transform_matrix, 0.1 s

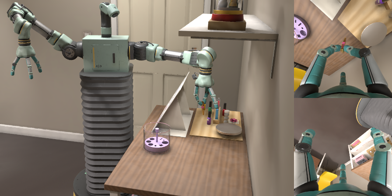R 355 -381 328, 0 0 -100, 0 100 0, 142, tips 0 -82 147, 71 41 147, -71 41 147. L 467 539 208, 0 -1 -100, -84 53 0, 67, tips 0 10 146, 10 -8 148, -89 -51 135. Base. Camera 1986 242 730, -95 1 -31, 0 100 1
right matrix: -1.000 0.000 -0.002 0.355 0.000 1.000 0.001 -0.381 0.002 0.001 -1.000 0.328; gripper: 0.142; thumb: 0.000 -0.082 0.147; index: 0.071 0.041 0.147; middle: -0.071 0.041 0.147
left matrix: -0.535 -0.845 0.002 0.467 -0.845 0.535 -0.006 0.539 0.004 -0.005 -1.000 0.208; gripper: 0.067; thumb: 0.000 0.010 0.146; index: 0.010 -0.008 0.148; middle: -0.089 -0.051 0.135
base: 0.000 0.000 0.000

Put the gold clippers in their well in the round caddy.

right matrix: -1.000 0.000 0.000 0.355 0.000 1.000 0.002 -0.382 0.000 0.002 -1.000 0.328
left matrix: -0.693 -0.721 0.006 0.512 -0.721 0.693 0.000 0.486 -0.004 -0.004 -1.000 0.210; gripper: 0.053; thumb: 0.000 0.002 0.142; index: 0.001 0.004 0.142; middle: -0.088 -0.051 0.135
